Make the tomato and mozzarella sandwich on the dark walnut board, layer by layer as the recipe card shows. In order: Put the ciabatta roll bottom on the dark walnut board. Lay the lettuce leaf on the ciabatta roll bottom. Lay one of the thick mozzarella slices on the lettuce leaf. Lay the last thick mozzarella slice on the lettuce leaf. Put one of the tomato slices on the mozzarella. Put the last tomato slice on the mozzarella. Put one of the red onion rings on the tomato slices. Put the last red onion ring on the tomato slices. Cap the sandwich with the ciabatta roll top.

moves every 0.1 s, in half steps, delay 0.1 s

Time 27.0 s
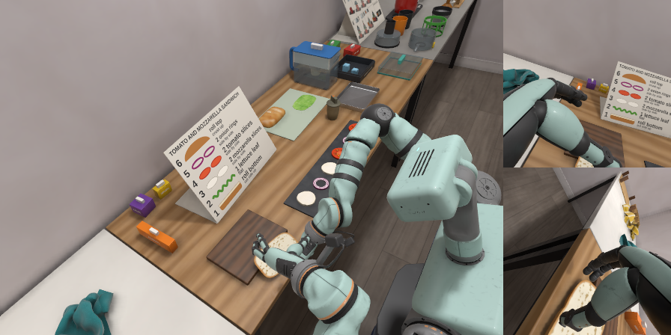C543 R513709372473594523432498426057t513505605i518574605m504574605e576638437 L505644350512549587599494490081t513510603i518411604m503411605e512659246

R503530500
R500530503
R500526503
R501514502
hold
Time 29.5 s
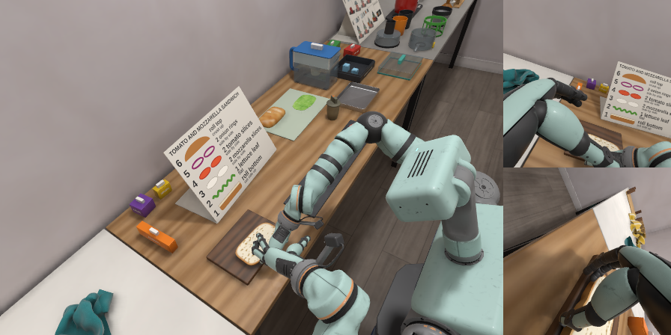C543 R497714385471594516446498416057t513505605i518574605m503574605e574646441 L505644350512549587599494490081t513510603i518411604m503411605e512659246

hold
R497498502501498502500
R489498508503496500500
R486498511502494499500
R486496511500494500500e493520500
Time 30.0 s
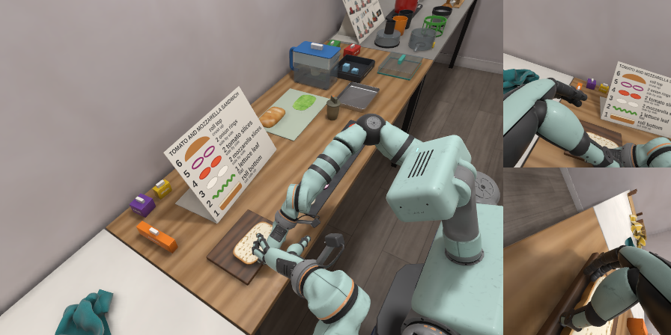C543 R495714386470594517448499415057t513505605i518574605m503574605e574648441 L505644350512549587599494490081t513510603i518411604m503411605e512659246

R486498511501494502500
R484498509501494502500
R486498508500494500500
R487496510500496500500
R494498505501498502500
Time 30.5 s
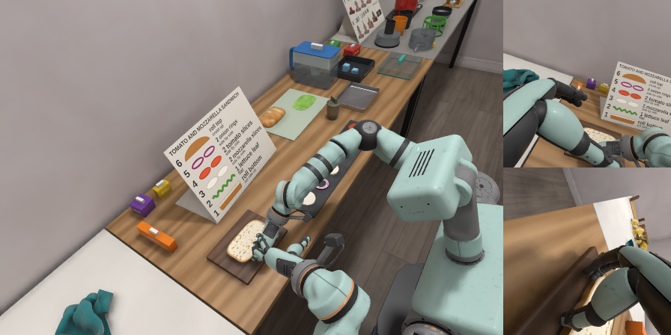C543 R490714389470594515453499412057t513505605i518574605m503574605e572654442 L505644350512549587599494490081t513510603i518411604m503411605e512659246

hold
R503498500
hold
R503494500
R508482497i501500500
R514466492
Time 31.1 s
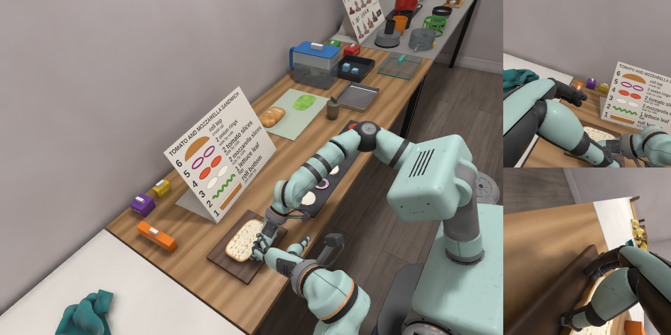C543 R489714389469594515454499411057t513505605i517574605m503574605e572655442 L505644350512549587599494490081t513510603i518411604m503411605e512659246

R516448495
R516436505
R527440532496506498500
R538454561495514496500e546472535
R546466581494520495500i499500500
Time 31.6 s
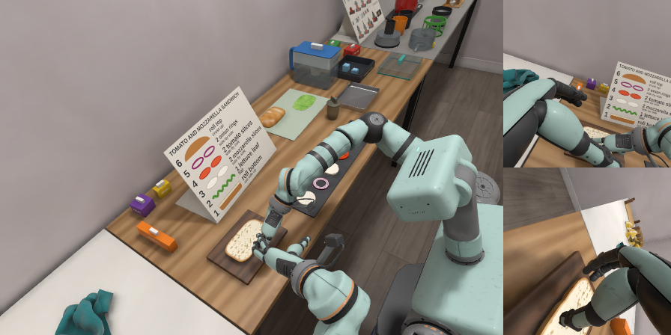C543 R493701391469594515452498412057t513505605i518574605m503574605e577648445 L505644350512549587599494489081t513510603i518411604m503411605e512659246

R550472590492524493500
R551478594492528493500
R551478594491530492500
R552476596490530490500e572490533
R552476596491532492500e569488526
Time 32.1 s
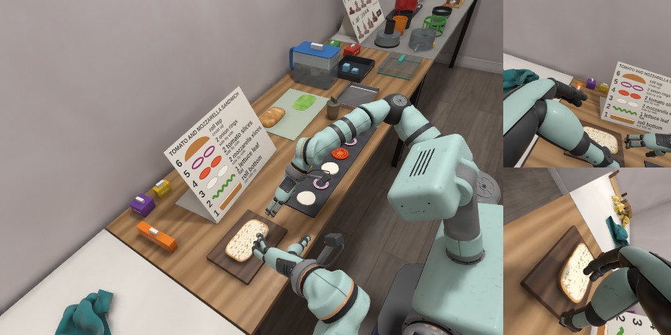C543 R506694415478596515433496426057t513505605i517574605m503574605e596643457 L505644350512549587599494489081t513510603i518411604m503411605e512659246

R552476596491534492500e567494522
R552476596490532490500e562498519
R552478596490532490500
R551478594491534492500
R549478596491534492500
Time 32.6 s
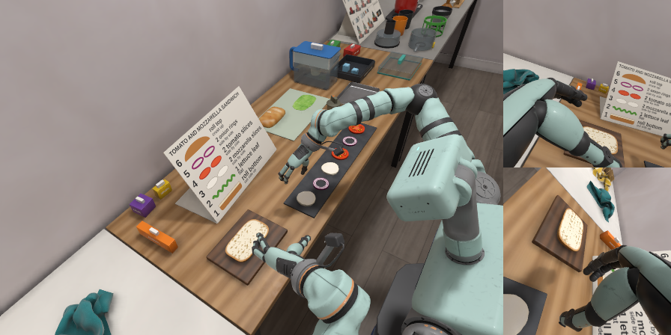C543 R520689441489599510414496450057t513505605i517574605m503574605e616641463 L505644350512549587599494489081t513510603i518411604m503411605e512659246

R549476596491532492500
R551476594491528492500e540500503
R550476593492526493500
R548478587495524494500
R544482579495520494500
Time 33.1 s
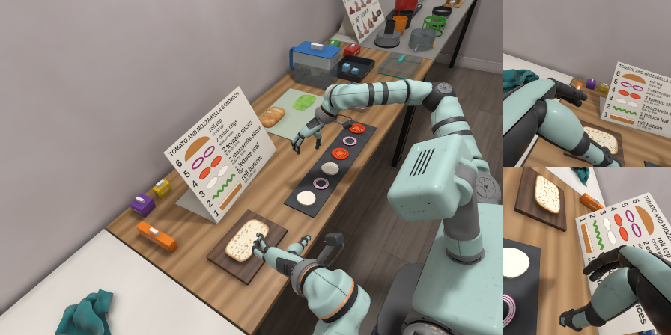C543 R533683467498600503403499476057t513505605i517574605m503574605e629641465 L505644350512549587599494490081t513510603i518411604m503411605e512659246

R533484560496514495500
R522488539499508498500
R512492519500504500500
hold
R502496499
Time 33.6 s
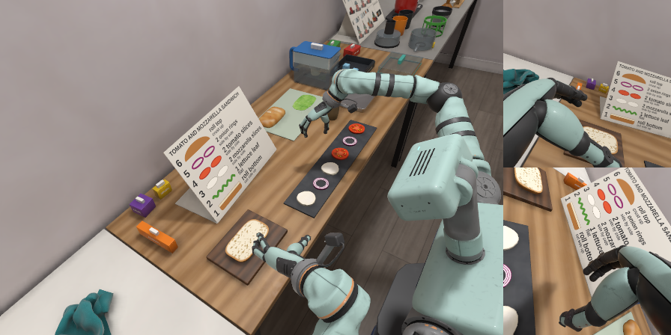C543 R541680482501600500401501488057t513505605i517574605m503574605e633643465 L505644350512549587599494490081t513510603i518411604m503411605e512659246

hold
hold
hold
R502496496
hold
R500496497
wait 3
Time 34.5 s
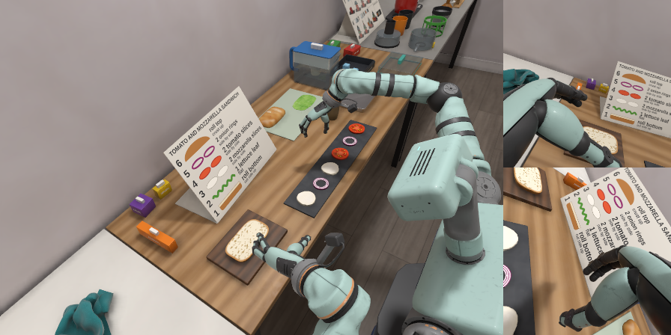C543 R541680481501600500401501488057t513505605i517574605m503574605e633643465 L505644350512549587599494490081t513510603i518411604m503411605e512659246

Rt499499500i500501500m501499500
Rt499496500i499503501m500491498
Rt500494500i497510500m501472484
Rt500491500i496510500m501466469
Rt501490499i497510498m502474466
Rm501489476
Rt500494499
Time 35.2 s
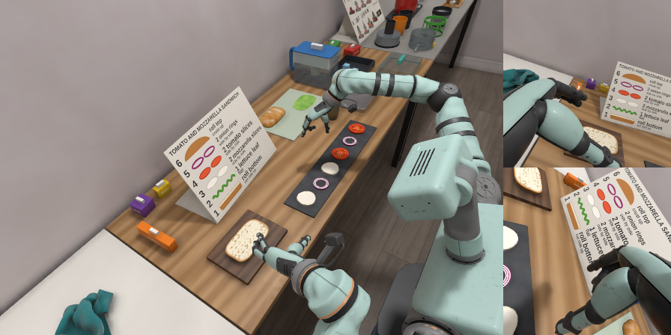C543 R541680481501600500401501488055t513495605i514586605m504539577e633643465 L505644350512549587599494490081t513510603i518411604m503411605e512659246

Rm500499494
Rm500500495
Rm500500497
hold
hold
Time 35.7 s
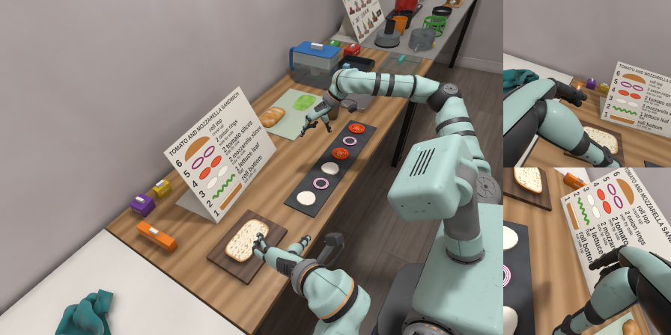C543 R541680481501600500401501488061t513489603i513588604m505537563e633643465 L505644350512549587599494490081t513510603i518411604m503411605e512659246

B501498500
B503493500
B506484500
B510475500
R506502508 B514466499
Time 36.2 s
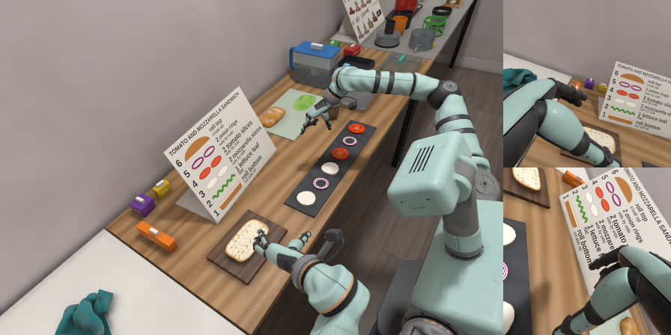C543 R542679485501600501401501488061t513489603i513588604m505537563e634643469 L506644354512548587599494489081t513510603i518411604m503411605e513659250

B517459499
B519452499
B521447499
B523443499
B525439499
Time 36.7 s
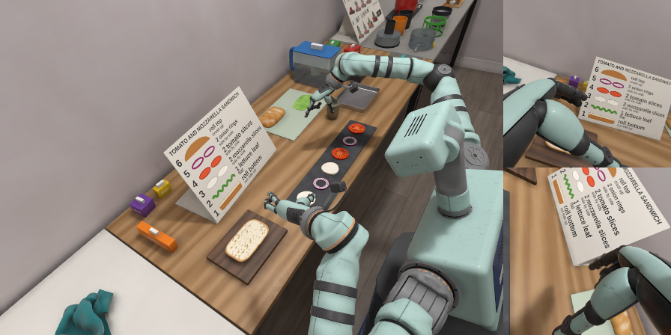C543 R549680513501600500401501488061t513489603i513588604m505537563e640643494 L512644382512549587599494489081t513510603i518411604m503411605e519659275

B526437499
B525437499
B525438499
B524441499
B522445499
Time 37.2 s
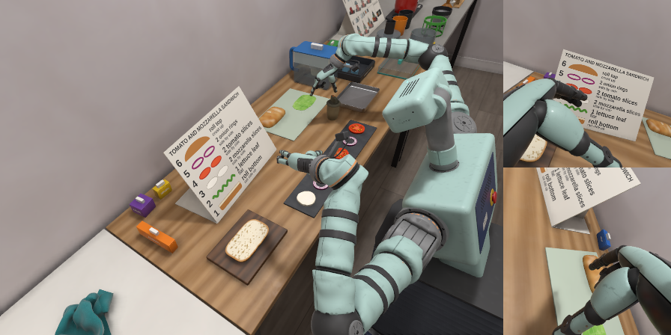C543 R558680550501600500401501489061t513489603i513588604m505537563e650643529 L521644419512549586599494489081t513510603i518411604m503411605e527659311

B521449499
B518455500
B515462500
B512470499
B509479499
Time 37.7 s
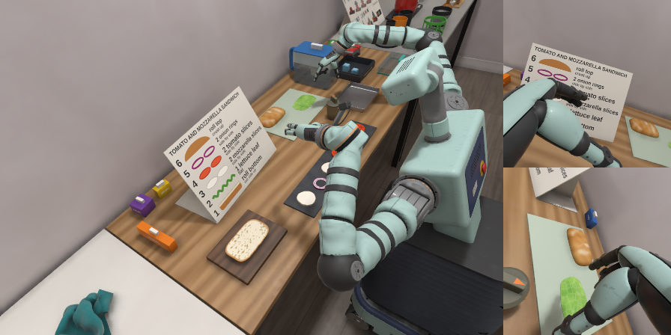C543 R565680576501600500401501489061t513489603i513588604m505537563e657643557 L528644445513549586599494489081t513510603i518411604m503411605e534659339

B505488500
hold
hold
hold
hold
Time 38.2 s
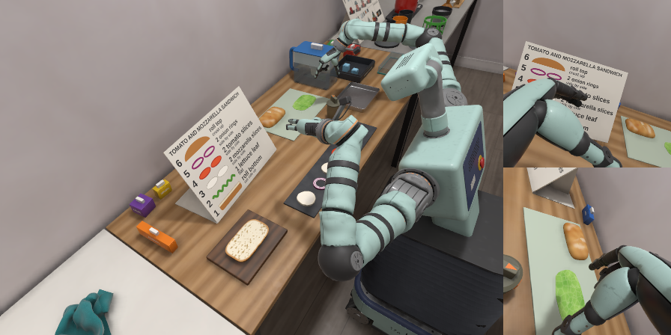C543 R566679580501600500401501489061t513489603i513588604m505537563e659643564 L529644449513549586599494489081t513510603i518411604m503411605e535659345

hold
hold
hold
hold
hold
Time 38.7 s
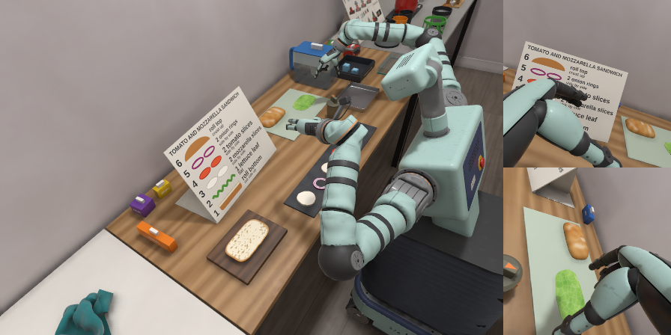C543 R566680580501600500401501489061t513489603i513588604m505537563e658643563 L529644449513549586599494489081t513510603i518411604m503411605e536659345

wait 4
R502498499t500503501i500498501
R497510502t500509500i499490498
R490528507500502500500t500513496i499484490
R484548512500504500500t500514490i500486488
R476564515500506500500t500512487i501490489
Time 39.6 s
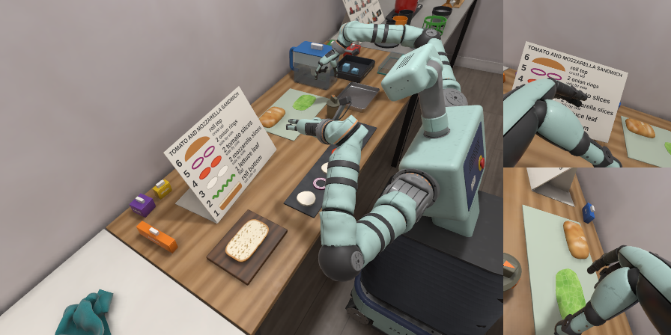C543 R565683581501600500401501489046t513498604i512577602m505537563e657644564 L529644449513549586599494489081t513510603i518411604m503411605e536659345

R472576519500508500500t500511490i501492495
R468582521501510502500t500508495i500496498
R470578520501508502500t500503498i500496499e456526505
R476568518501506502500t500501499i500499499
R482550513503506500500t500503499i500496499m500500499
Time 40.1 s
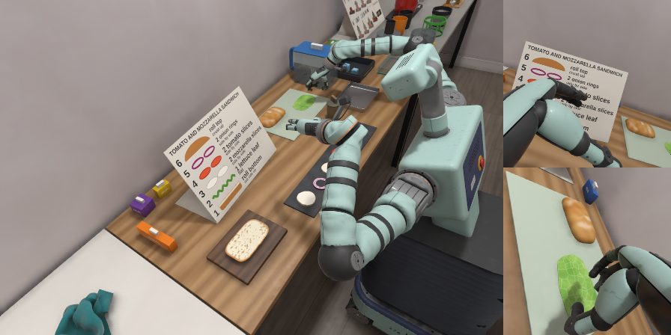C543 R557704586501600499400501496025t513513591i513565591m505537563e648650566 L529644449513549586599494489081t513510603i518411604m503411605e535659345

R489534508t500501500i500499500
R495516504t500502500i500497500
Rt501506499i501494499m500500497
Rt501500500i500501501m500500501
Rt500499500m500500501
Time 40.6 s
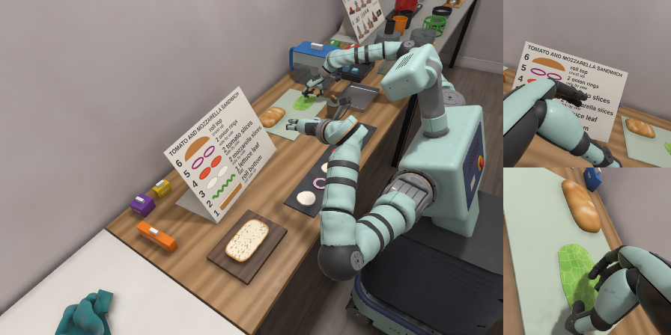C543 R554713589501600500400501499020t513516590i514561591m505537561e644654566 L529644449513549586599494489081t513510603i518411604m503411605e535659345

hold
hold
R501502502500494500500
R501508504500488500500
R500514507498480501500
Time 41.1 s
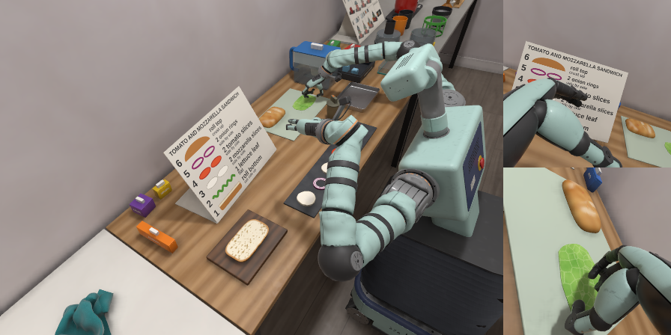C543 R554713589501600500400501497022t513515590i514563592m505537562e644655567 L529644449513549586599494489081t513510603i518411604m503411605e535659345

R502518509498474501500
R502518509500472500500
R502516509500474500500
R500514507500480500500e474538499
R501512504500486500500e479534498
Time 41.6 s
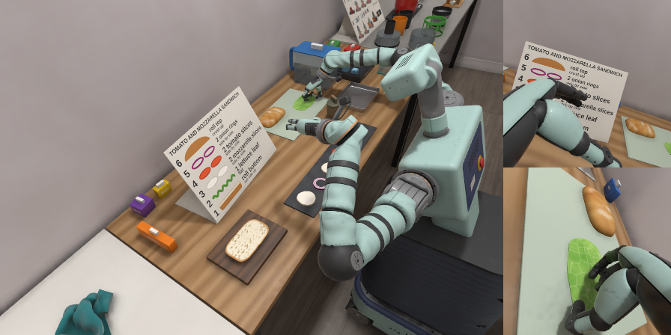C543 R553718592501600500403501474022t513515590i514563592m505537562e639662567 L529644449513549586599494489081t513510603i518411604m503411605e535659345

R502506503
hold
hold
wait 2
R503496500
hold
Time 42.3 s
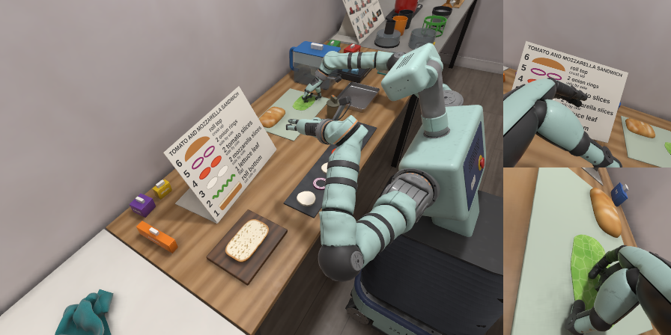C543 R553720593501600500405501469022t513515590i514563592m505537562e637666567 L529644449513549586599494489081t513510603i518411604m503411605e536659345

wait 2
R502498499
R502500499502498499500
R502504496e494514499
R503506498e497518500
R502498499i500501500e493506498
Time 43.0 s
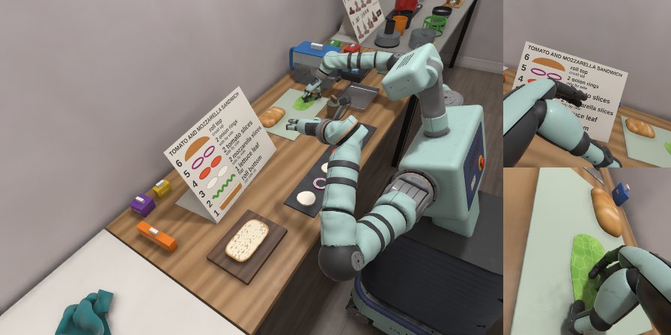C543 R553721593502600500405502468022t513515590i514563591m505537562e637667567 L529644449513549586599494489081t513510603i518411604m503411605e536659345

Re492498496
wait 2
Ri499502501
hold
Ri500500501
R502500499500502503500t500501500i500499500
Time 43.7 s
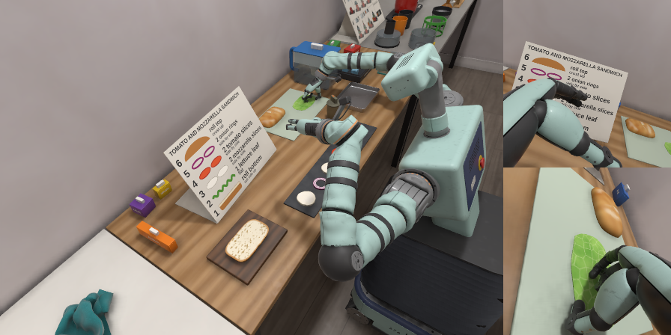C543 R553721593502600500405502468022t513515590i514563591m505537562e637667567 L529644449513549586599494489081t513510603i518411604m503411605e536659345

R502502499501502504500t500500501i500500501
R499502498t500500501i500500501
R499502498t500503500i500497500m500500499e492518499
R499502498498500501500t501506499i501495499m500500497
R499502498i501495499
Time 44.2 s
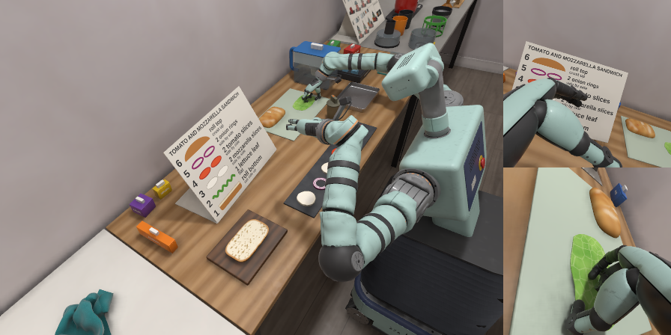C543 R553721593500600501405500469020t513516590i514561591m505537562e638668568 L529644449513549586599494489081t513510603i518411604m503411605e536659345

R498502497t501505499i501496499m500500497
R498500497t500504500i500497500m500500497
R498500497i500497500
Rt500503500i500497500m500500497
R500500497t500503500i500497500
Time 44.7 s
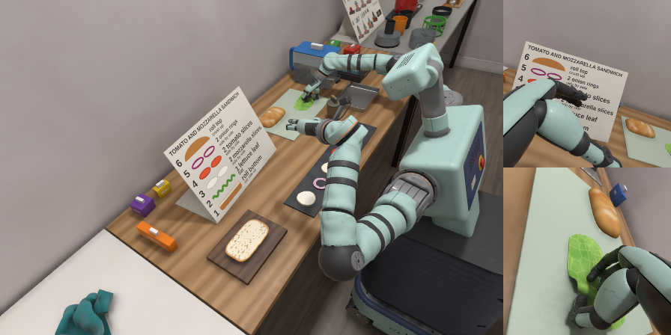C543 R552721593499600500405499469010t514523589i515555590m505537557e637669567 L529644449513549586599494489081t513510603i518411604m503411605e536659345

R498500497500500503500t501504500i501497500m500500498
R498498497499500506500m500500498
R500496497498500507500t501503500i500497500m500500498
R500496497496500508500t501503500i500497500m500501498
R502494499497500510500i500497500e507522502
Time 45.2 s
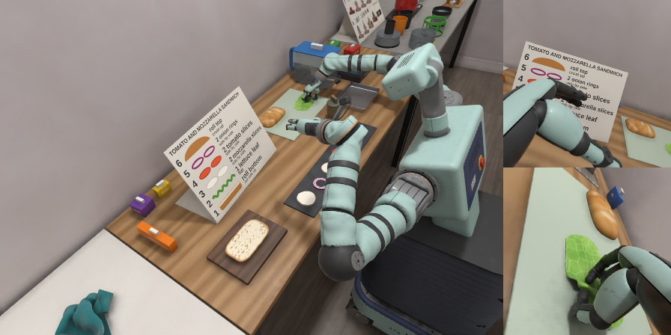C543 R551721592496600499405495469004t515527589i515551590m505537554e638670568 L529644449513549586599494489081t513510603i518411604m503411605e536659345

R503492498498500511500t500503500i500497500
R504492499497500510500t500503499
R503494500496500511500t500503499i500497500
R503496500494500512500t500503499e506524501
R505496504494500512500t500503500i500497500
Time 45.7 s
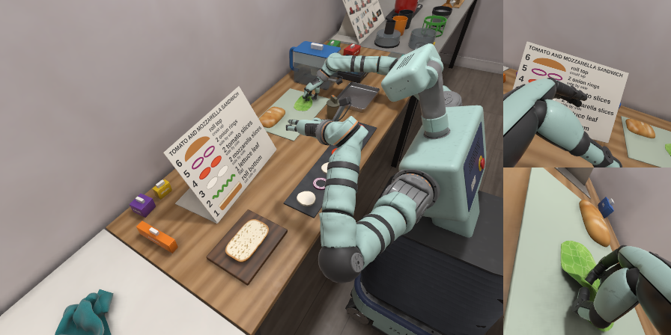C543 R550719591486599496406485469000t515531588i516547590m505538553e641673568 L529644448513548587599494489081t513510603i518411604m503411605e536659345

R504488505497500512500t500503500
R501488504496500511500t500503500i500497499e504516499
R501486504496500511500t500503499e503518500
R501482502498500501500i501496499e494508499
R497476500503500488500
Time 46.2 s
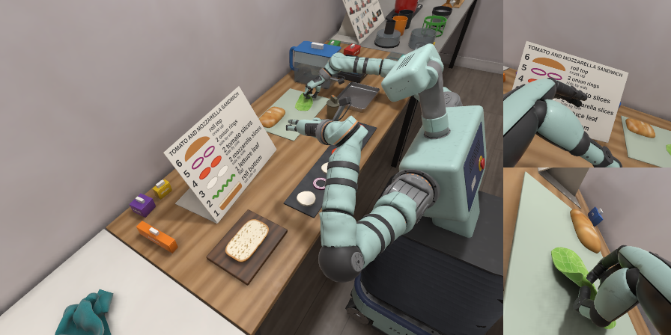C543 R550716592476597493408475469000t515533589i516546590m505538553e644677569 L529644449513549586599494489081t513510603i518411604m503411605e536659345

R496472495507500480500t501503499
R497472492509500478500t500504499
R498478494506500485500i500496498
hold
hold
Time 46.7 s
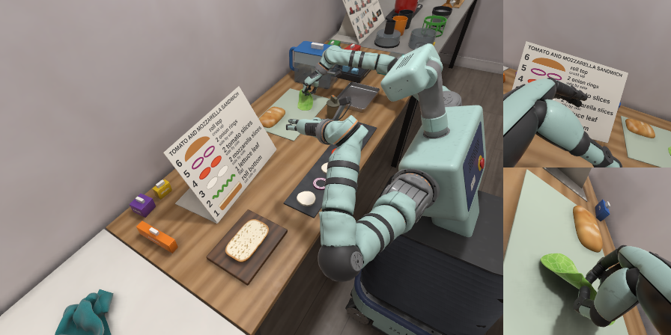C543 R549711592491600498406491468000t515533590i516545591m505538553e639672568 L529644449513549586599494489081t513510603i518411604m503411605e535659345

Rt501505498
hold
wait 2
R502498496
hold
hold
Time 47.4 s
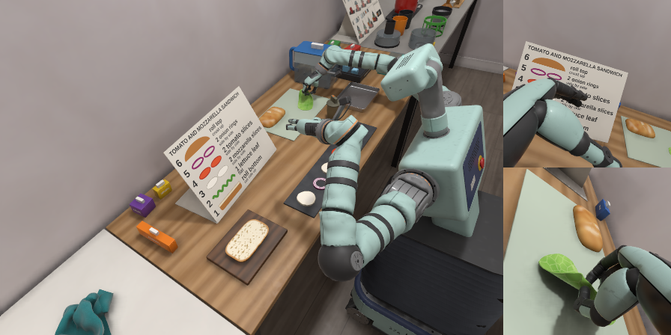C543 R549711591491600498406491468000t515533590i516545591m505538553e639672568 L529644449513549586599494489081t513510603i518411604m503411605e535659345

R498480497
R495462496t501504498
R494448495499500498500t501503499i501497499
R492438493m500500501
R492434493t500502499
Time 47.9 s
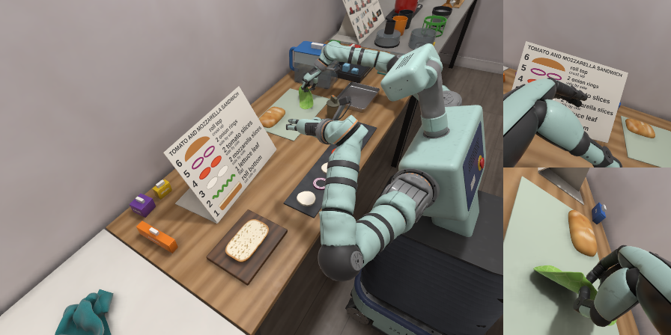C543 R548704591491600497406491468000t515533590i516546591m505538553e637669568 L529644449513549586599494489081t513510603i518411604m503411605e535659345

R490436487m500499502
R486444471
R482454449i500498499m500500502
R479466426500500503500
R477476410e506482498
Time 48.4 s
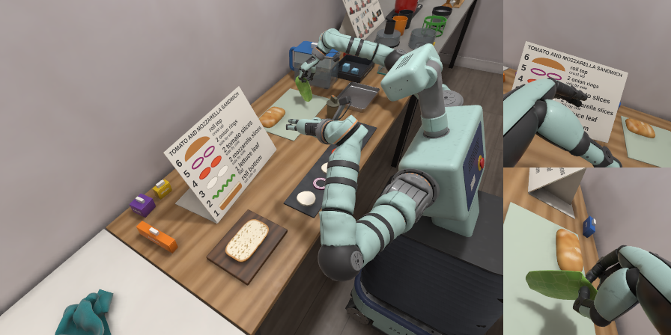C543 R544689585492600497405491469000t515533590i516545592m505537555e634662566 L529644449513549586599494489081t513510603i518411604m503411605e535659345

R474478402498500504500m500500501
R473480400498502504500
R473480400498502504500
R474480402498500504500
R474480402498500504500m500500501
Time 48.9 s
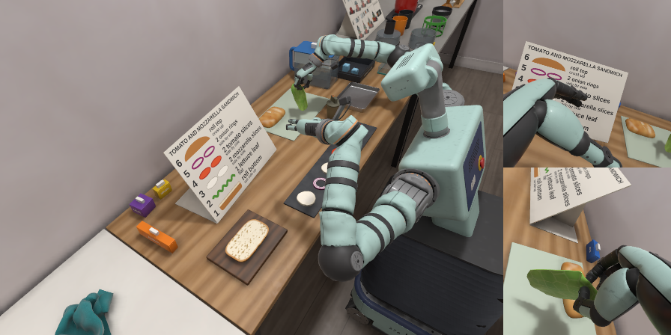C543 R536684558489599497405488470000t515533590i516546592m505537556e634657565 L529644449513549586599494489081t513510603i518411604m503411605e536659345

R473478400498500504500
R474480402498500504500e464480482
R475480404498500504500e462476479
R476480401498500504500
R476480401498502504500
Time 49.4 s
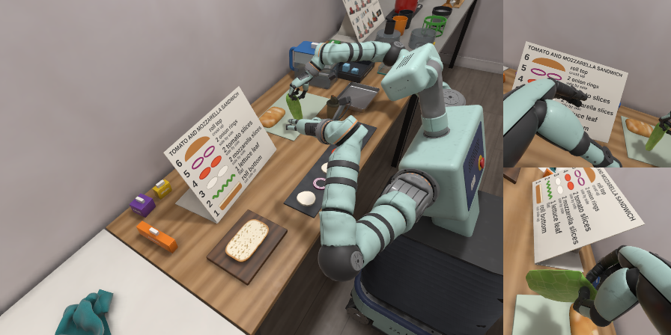C543 R529679532486599496406485471000t515533590i516546592m505537557e626651561 L529644449513549586599494489081t513510603i518411604m503411605e536659345

R474478402498502504500
R474480402498500504500
R475480404498500504500
R474480405499500506500
R476480411e454476452
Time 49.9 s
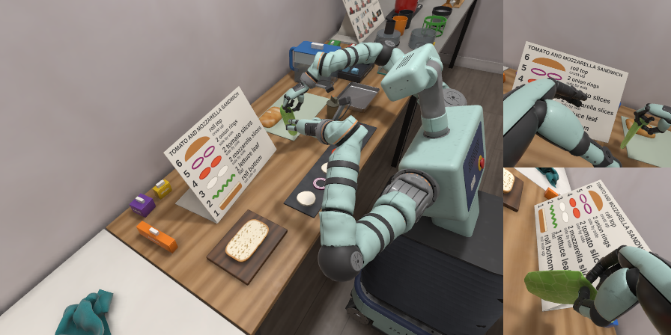C543 R521674504483598495406482472000t515533590i516546592m505537557e613645551 L529644449513549586599494489081t513510603i518411604m503411605e536659345

R480482420498500504500
R487484440
R493490460
R498494481
hold
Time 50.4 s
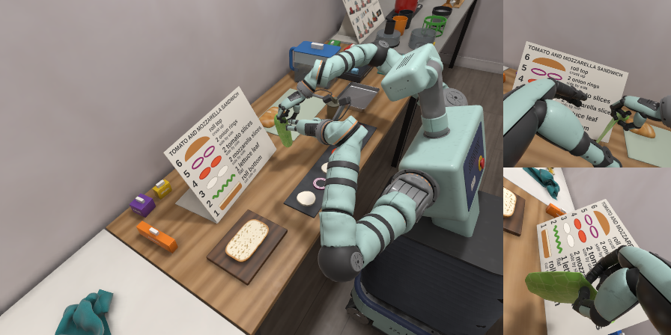C543 R515671485481598494406480472000t515533590i516546592m505537557e604640540 L529644449513549586599494489081t513510603i518411604m503411605e536658345

R503496500
hold
hold
hold
R504496502
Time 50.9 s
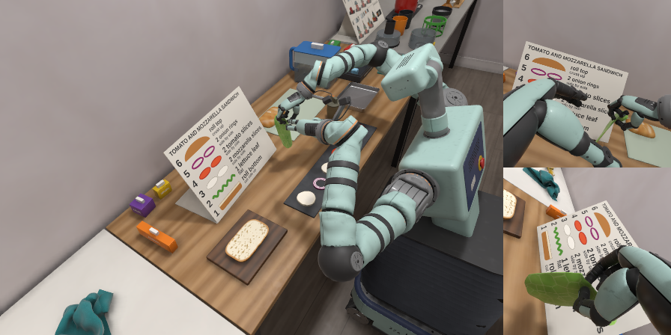C543 R515670484480598494406479472000t515533590i516546592m505537557e603640540 L529644449513549586599494489081t513510603i518411604m503411605e536659345

R505496504
hold
hold
hold
hold
hold
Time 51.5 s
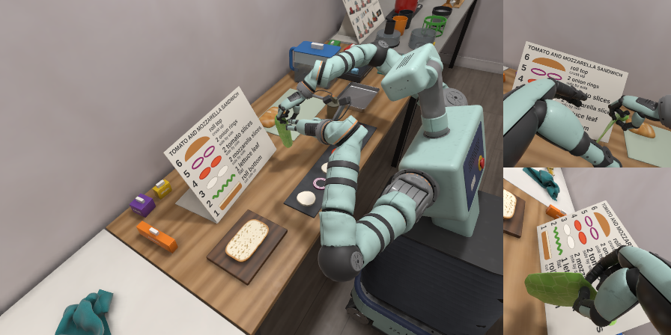C543 R515670485480598494406479472000t515533590i516546592m505537557e603640540 L529644449513549586599494489081t513510603i518411604m503411605e536659345

hold
B500502500
B498509500
B497518500
B495528500
B493537501
